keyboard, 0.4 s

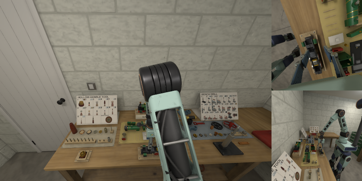R 99 665 414, 0 100 1, -3 -1 100, 62. Base. Camera 759, 0 48 88, 100 0 0

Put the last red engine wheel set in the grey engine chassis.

> a99 r2 w47
